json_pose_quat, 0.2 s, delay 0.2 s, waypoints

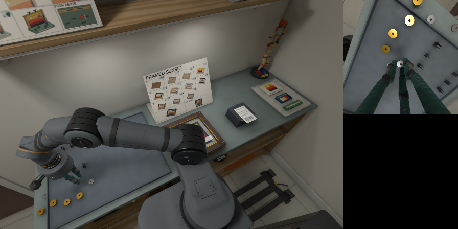R 426 421 59, 1 1 -100, 25 97 1, 22. Base. Head -26 50. Camera 9 136 824, 58 -28 -77, -43 -90 0
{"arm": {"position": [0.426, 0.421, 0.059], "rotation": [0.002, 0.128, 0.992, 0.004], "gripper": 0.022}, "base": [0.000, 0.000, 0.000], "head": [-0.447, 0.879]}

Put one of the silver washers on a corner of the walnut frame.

{"arm": {"position": [0.439, 0.337, 0.085], "rotation": [0.001, 0.128, 0.992, -0.001], "gripper": 0.013}, "head": [-0.433, 0.881]}
